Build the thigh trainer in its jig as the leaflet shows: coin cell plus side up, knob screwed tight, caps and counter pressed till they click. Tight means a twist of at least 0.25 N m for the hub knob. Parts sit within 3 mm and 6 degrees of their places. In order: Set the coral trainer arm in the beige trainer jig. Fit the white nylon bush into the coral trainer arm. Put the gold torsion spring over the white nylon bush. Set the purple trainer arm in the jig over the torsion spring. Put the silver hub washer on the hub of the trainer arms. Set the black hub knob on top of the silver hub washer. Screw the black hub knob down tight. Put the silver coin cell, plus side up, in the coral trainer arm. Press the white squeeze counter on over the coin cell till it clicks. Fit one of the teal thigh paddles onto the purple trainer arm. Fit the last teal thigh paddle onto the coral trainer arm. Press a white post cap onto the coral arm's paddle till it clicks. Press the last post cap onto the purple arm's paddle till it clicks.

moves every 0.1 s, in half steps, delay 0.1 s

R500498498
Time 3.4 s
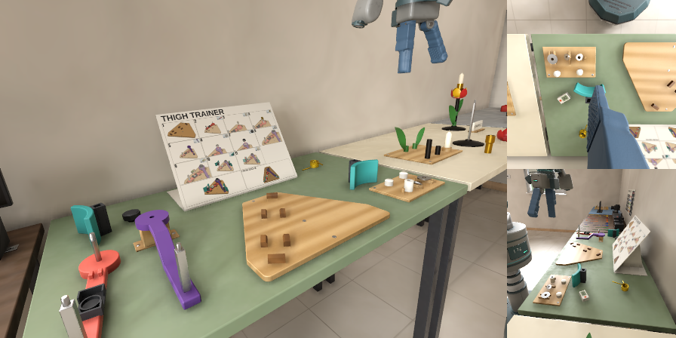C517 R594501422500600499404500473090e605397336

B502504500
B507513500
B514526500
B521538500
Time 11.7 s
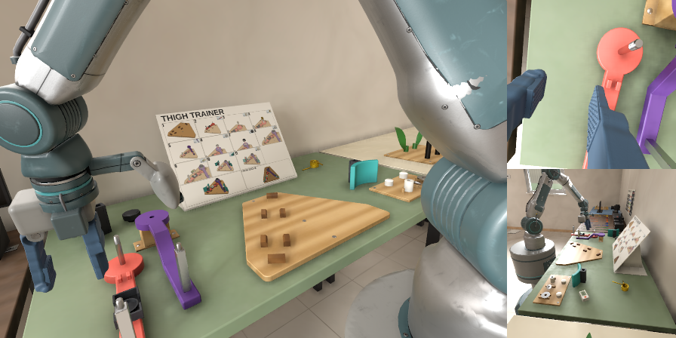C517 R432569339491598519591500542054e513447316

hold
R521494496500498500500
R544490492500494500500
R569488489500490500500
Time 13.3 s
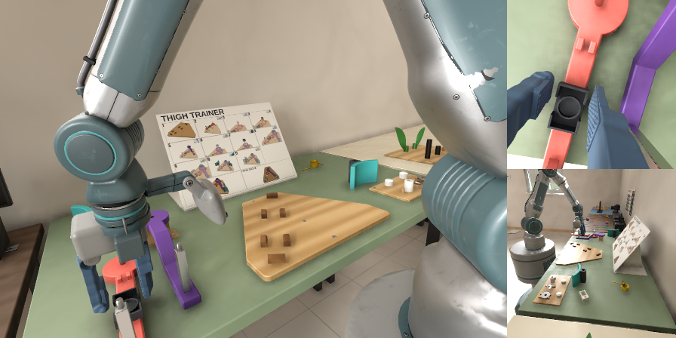C517 R450579337491598518587499549046e519444315

R500510498
R499502496
hold
hold
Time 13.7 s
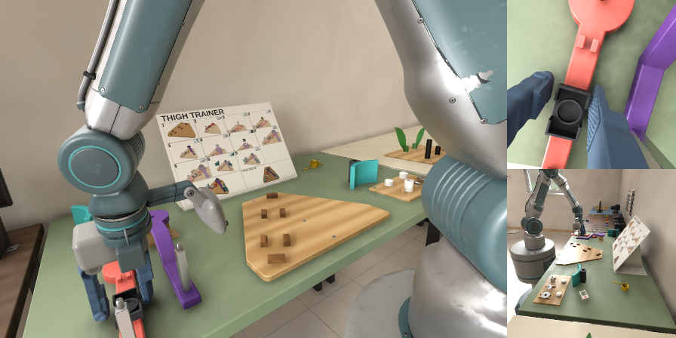C517 R449581336490598518587500549046e516445315

R502498500500500500460
R502498498500500500460
R502498498500500500460
R502496498
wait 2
R502498500500500500460
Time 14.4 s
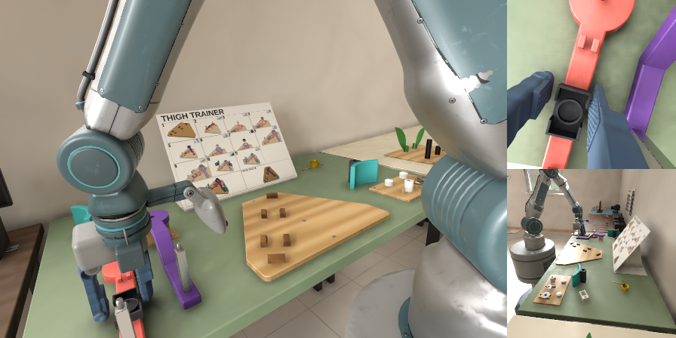C517 R449581336490598518587500549044e516445315

R502498498500500500490
R502498498500500500490
R500498498500500500490
hold
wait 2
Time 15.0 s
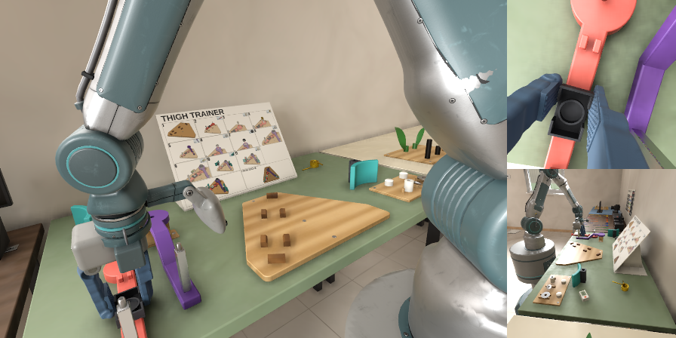C517 R449581336490598518587499549037e516445315

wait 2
R502468498
R504434501
R504400501
R507386507500502502500
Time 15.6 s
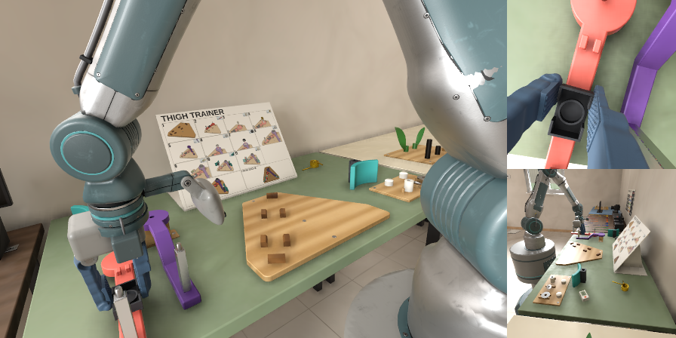C517 R449575336491598518587499549037e521443315

R522394531500506502500
R543414561500512500500
R561444583500516500500
R572466592502520500500
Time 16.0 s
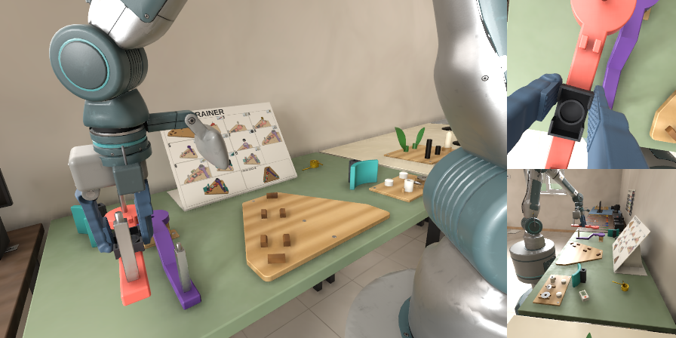C517 R454555343491598518589500545037e536437314

R582484592504522501500
R589490589504524499500
R594496584502524498500
R597500578502524498500
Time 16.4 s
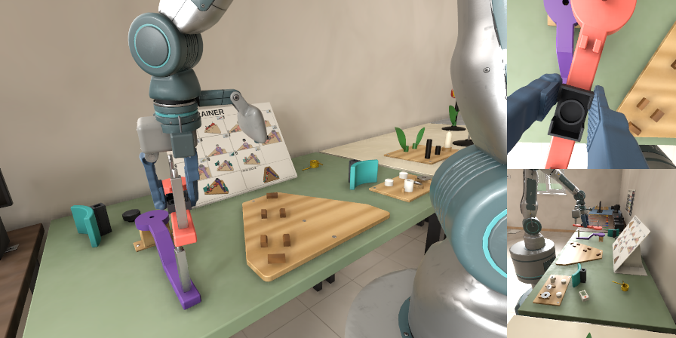C517 R470550362493598519595500531037e546435316

R602506573502524500500
R605512568502526498500
R606520562502526498500
R606530553504526499500
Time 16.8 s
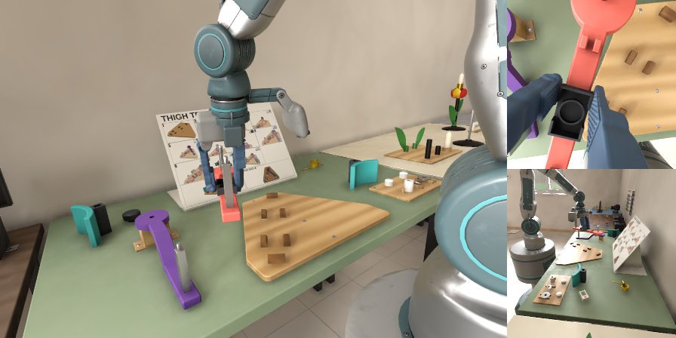C517 R490552378496598520599501514037e553435316

R596550541504522499500
R580566530502518498500
R548570518500512498500
R521558506
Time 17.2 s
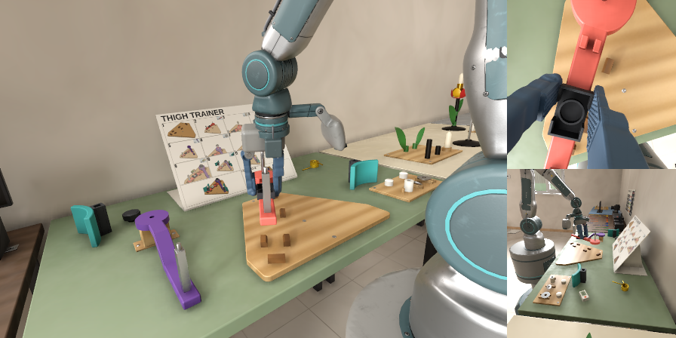C517 R509562387500598521600501498037e554435319

R506532499
hold
hold
R500496498
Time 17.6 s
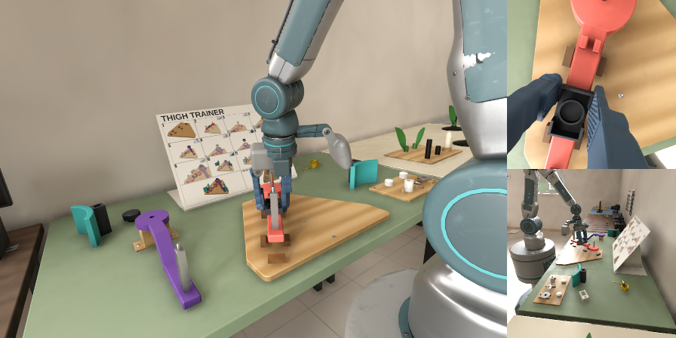C517 R512570388501598521600500496037e550436324

R500500498
R500510498
R500520498
R500526498
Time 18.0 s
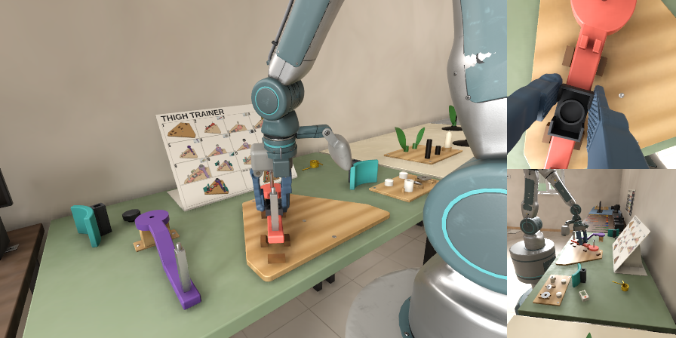C517 R512571388501598521600500496037e549436325

R500524498
R503520496
R502516498
hold
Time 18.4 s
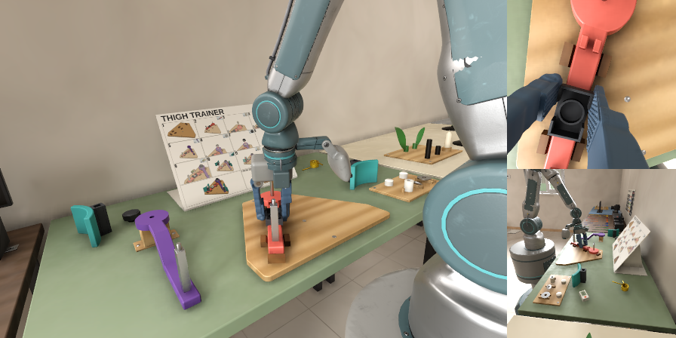C517 R511577388501598521600500496037e546437329

R500500498
hold
hold
R502498500500500500511
